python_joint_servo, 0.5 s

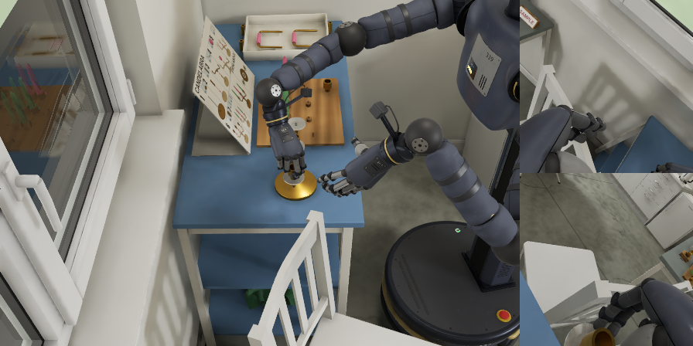R joints 76 7 -74 44 105 -77 -73, 615 19 188, 1 0 -100, -25 97 0, 26, tips 15 23 125, 24 64 126, 6 66 125, -10 40 66, -22 39 59. L joints 44 47 -14 118 63 -90 102, 552 219 394, 25 -80 -55, -75 -52 42, 96, tips 15 12 123, 21 -106 124, 4 -106 125, -13 -107 122, -28 -104 102. Torso joints 768. Base. Camera 843 1123 1332, -9 -69 -72, -98 18 -6
right.servo_j([1.320, 0.117, -1.288, 0.771, 1.830, -1.341, -1.281])
right.gripper.move(0.026)
right.move_thumb(0.015, 0.023, 0.125)
right.move_index(0.024, 0.064, 0.126)
right.move_middle(0.006, 0.066, 0.125)
right.move_ring(-0.010, 0.040, 0.066)
right.move_little(-0.022, 0.039, 0.059)
left.servo_j([0.763, 0.828, -0.246, 2.057, 1.099, -1.564, 1.786])
left.gripper.move(0.096)
left.move_thumb(0.015, 0.012, 0.123)
left.move_index(0.021, -0.106, 0.124)
left.move_middle(0.004, -0.106, 0.125)
left.move_ring(-0.013, -0.107, 0.122)
left.move_little(-0.028, -0.104, 0.102)
torso.move(0.768)
base.move(0.000, 0.000, 0.000)

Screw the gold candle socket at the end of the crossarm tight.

right.servo_j([1.347, 0.350, -1.479, 1.295, 1.457, -0.889, -0.176])
right.gripper.move(0.010)
right.move_thumb(0.016, 0.031, 0.124)
right.move_index(0.023, 0.060, 0.125)
right.move_middle(0.006, 0.061, 0.124)
right.move_ring(-0.010, 0.040, 0.065)
left.servo_j([0.761, 0.828, -0.246, 2.057, 1.098, -1.563, 1.786])
